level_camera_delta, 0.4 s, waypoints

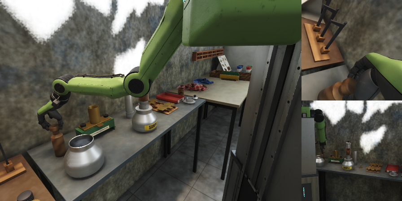R -430 334 603, 1 99 16, -100 0 7, 37, tips 15 19 124, 24 71 125, 6 71 125, -10 43 56. Base. Camera 480, -1 34 94, 100 2 0

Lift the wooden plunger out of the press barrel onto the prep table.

R500500500500500500507t500496500i500504500m500504500r500499500 B500500500
